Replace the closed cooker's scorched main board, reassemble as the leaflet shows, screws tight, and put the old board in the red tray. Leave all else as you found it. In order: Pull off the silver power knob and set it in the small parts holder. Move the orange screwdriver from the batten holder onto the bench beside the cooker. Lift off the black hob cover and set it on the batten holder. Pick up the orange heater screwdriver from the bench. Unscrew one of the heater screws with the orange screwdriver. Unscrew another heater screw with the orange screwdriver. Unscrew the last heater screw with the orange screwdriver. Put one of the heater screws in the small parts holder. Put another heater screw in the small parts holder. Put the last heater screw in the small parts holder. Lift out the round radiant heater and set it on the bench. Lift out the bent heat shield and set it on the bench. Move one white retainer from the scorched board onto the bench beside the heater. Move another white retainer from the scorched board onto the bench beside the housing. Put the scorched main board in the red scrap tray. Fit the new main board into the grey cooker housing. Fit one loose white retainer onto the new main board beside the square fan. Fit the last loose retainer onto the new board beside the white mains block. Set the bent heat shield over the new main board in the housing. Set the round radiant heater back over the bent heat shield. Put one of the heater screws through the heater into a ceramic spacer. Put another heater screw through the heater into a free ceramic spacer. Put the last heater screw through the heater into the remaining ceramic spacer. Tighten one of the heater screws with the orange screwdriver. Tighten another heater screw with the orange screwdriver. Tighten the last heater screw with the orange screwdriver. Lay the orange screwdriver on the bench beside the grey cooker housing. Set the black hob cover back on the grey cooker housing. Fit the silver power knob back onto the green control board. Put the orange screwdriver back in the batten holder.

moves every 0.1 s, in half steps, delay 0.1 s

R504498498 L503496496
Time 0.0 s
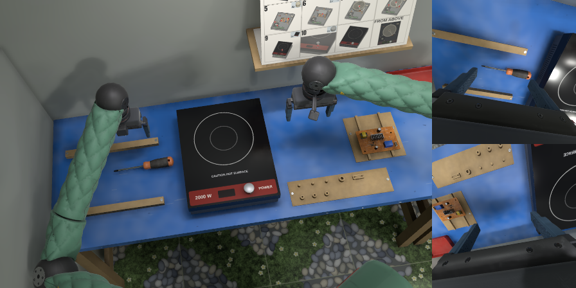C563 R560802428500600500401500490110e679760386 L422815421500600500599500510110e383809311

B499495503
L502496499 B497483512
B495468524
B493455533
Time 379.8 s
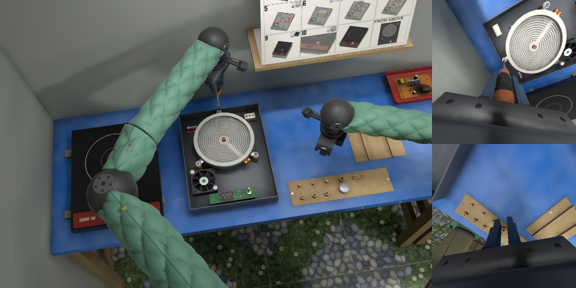C563 R574825410500600500545500589014e697783384 L492803457500600500453500412029e434745343

L499498498500400500500
L501498497500398500500e518516513
L501498497500398500500
L501496497500398500500
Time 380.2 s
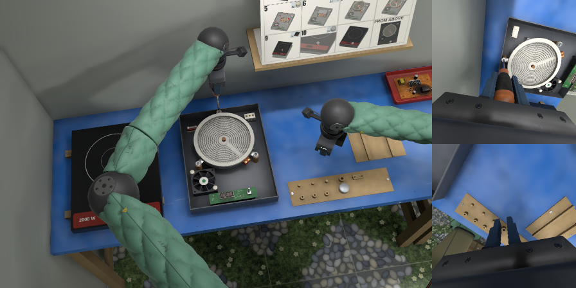C563 R574825410500600500545500589014e697783384 L492803457500600500520500402029e434747343

L500496496500398500500e514512511
L501496497500400500500
L501496497500398500500
L501498497500398500500
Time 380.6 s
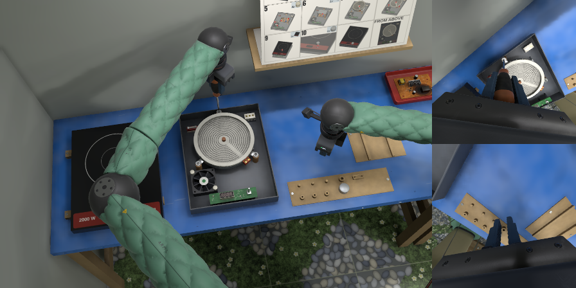C563 R574825410500600500545500589014e697783384 L491803457500600500581500441029e434748342

L501496497500396500500e520520512
L501496497500396500500
L501496497500396500500e517512512
L501498497500398500500
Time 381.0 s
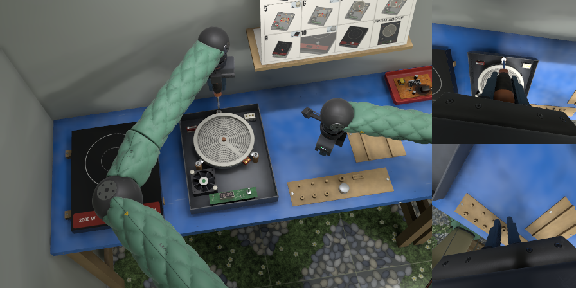C563 R574825410500600500545500589014e697783384 L492803457500600500599500512029e435752342

L499496498500398500500
L498500496500404500500
L498506496500438500500
L501510497500478500500
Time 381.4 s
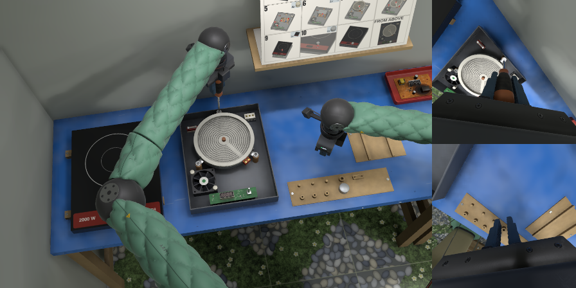C563 R574825410500600500545500589014e697783384 L492803457500600500566500575029e436755342

L501508497500514500500
L501504497500538500500e511492512
L499504498500568500500
L499504498500590500500
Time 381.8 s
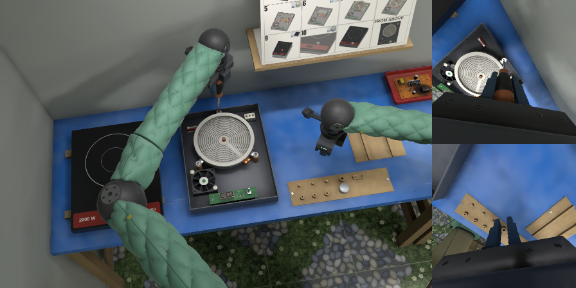C563 R574825410500600500545500589014e697783384 L492804457500600500568500574029e437756342

L499504498500600500500
L499504498500604500500e506488508
L499504498502606499500
L499504498502604499500
